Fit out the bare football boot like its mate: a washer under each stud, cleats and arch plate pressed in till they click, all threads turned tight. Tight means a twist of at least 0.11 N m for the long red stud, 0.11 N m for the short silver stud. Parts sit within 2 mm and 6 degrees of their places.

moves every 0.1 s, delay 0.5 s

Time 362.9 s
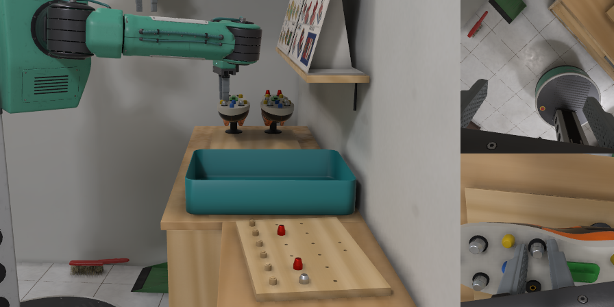C515 R495572699500600500455500589023e506522606 L426504773499600500555501416110e333465768

hold
R499499499500501500477
hold
hold
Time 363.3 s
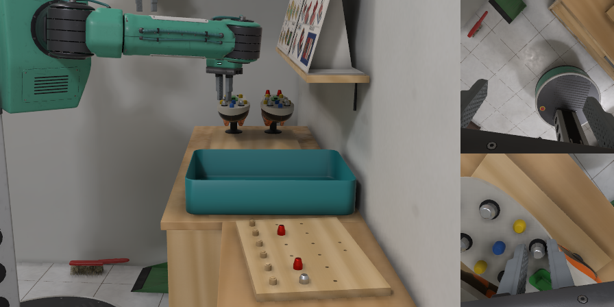C515 R495572699499600500418499557023e506521606 L426504773499600500555501416110e333465768

hold
R500499498500501500500
R500499498500517500500
R500499498500538500500
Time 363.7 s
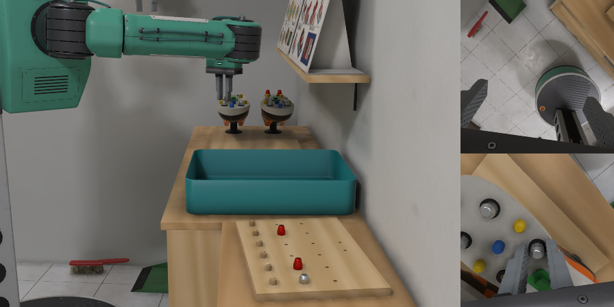C515 R495572699499600500418500558015e506521606 L426504773499600500555501416110e333465768

R500499499500549500500
R500499499500550500500
R500499498500539500500
R500499498500525500500
R500499498500518500500
